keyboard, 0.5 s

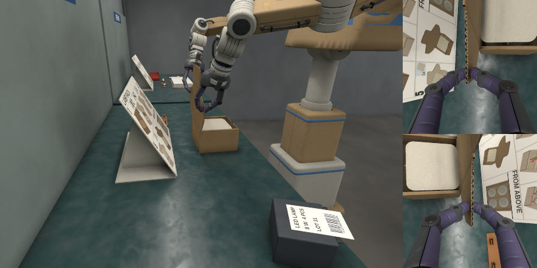R -41 212 1012, -11 84 -53, -98 -18 -8, 0, tips 0 -7 145, 0 7 147. L 13 219 742, -28 89 36, 94 19 28, 0, tips 0 7 146, 0 -7 146. Base. Camera 422, 1 39 92, 100 -2 0

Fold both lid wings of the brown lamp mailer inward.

R> d12 f1 k3 e10 l1 L> d13 f1 w6 i3 q10
